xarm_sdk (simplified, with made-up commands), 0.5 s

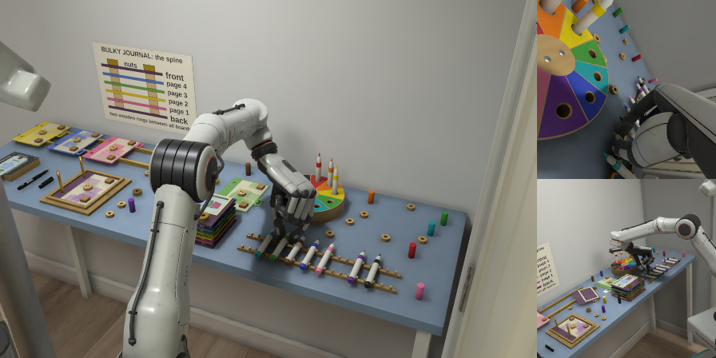R 547 196 28, -37 -18 -91, 43 -90 1, 0, tips 29 54 177, 31 82 176, 8 57 90, -14 54 83, -31 53 78. Base. Camera -168 -559 811, 56 65 -52, 75 -66 0
arm.set_servo_cartesian([547.1, 196.3, 28.2, 179.7, 24.2, 25.1])
arm.set_gripper_position(0)
arm.move_thumb(29.0, 53.6, 177.4)
arm.move_index(31.0, 81.6, 175.9)
arm.move_middle(7.7, 57.2, 90.4)
arm.move_ring(-14.1, 53.7, 83.5)
arm.move_little(-30.6, 53.2, 77.6)
base.move(0.0, 0.0, 0.0)

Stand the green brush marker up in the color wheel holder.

arm.set_servo_cartesian([550.7, 196.5, 65.0, 177.6, 18.1, 22.3])
arm.move_thumb(30.8, 60.2, 175.2)
arm.move_index(30.5, 77.1, 174.3)
arm.move_middle(7.7, 56.4, 91.2)
arm.move_ring(-14.4, 53.8, 83.4)
arm.move_little(-29.9, 53.4, 77.8)
